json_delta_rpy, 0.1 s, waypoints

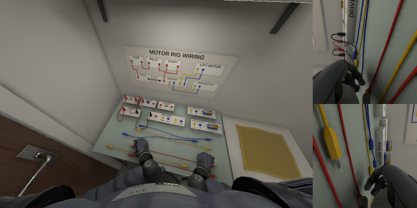R 217 -297 14, -7 -70 -71, 100 -10 0, 5, tips 17 33 106, 18 61 108, 7 43 74, -10 40 66, -22 39 60. L 322 112 12, 20 68 -71, -96 28 0, 8, tips 18 -30 106, 18 -64 108, 6 -43 74, -10 -40 66, -22 -39 59. Base. Camera 126 -3 676, 62 -2 -78, -4 -100 0

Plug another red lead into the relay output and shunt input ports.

{"right": {"position": {"x": 0.2, "y": 0.2, "z": -12.0}, "rotation": {"roll": 0.1, "pitch": -0.1, "yaw": 0.6}, "grip": 0.00, "thumb": {"thumb_x": 0.0, "thumb_y": 4.9, "thumb_z": 0.0}, "index": {"index_x": 1.0, "index_y": -4.9, "index_z": 0.0}, "middle": {"middle_x": 0.0, "middle_y": 0.1, "middle_z": 0.2}, "ring": {"ring_x": -0.1, "ring_y": -0.2, "ring_z": -0.6}, "little": {"little_x": 0.4, "little_y": -0.1, "little_z": -0.6}}, "left": {"position": {"x": 0.1, "y": -0.1, "z": -11.9}, "rotation": {"roll": -0.1, "pitch": 0.0, "yaw": 0.5}, "grip": 0.01, "thumb": {"thumb_x": 0.0, "thumb_y": -4.9, "thumb_z": 0.0}, "index": {"index_x": 1.0, "index_y": 4.9, "index_z": 0.0}, "middle": {"middle_x": 0.4, "middle_y": -0.3, "middle_z": -0.2}, "ring": {"ring_x": -0.2, "ring_y": -0.5, "ring_z": -1.2}, "little": {"little_x": 0.2, "little_y": 0.0, "little_z": 0.1}}, "base": {"forward": 0.0, "left": 0.0, "turn_left": -0.1}}
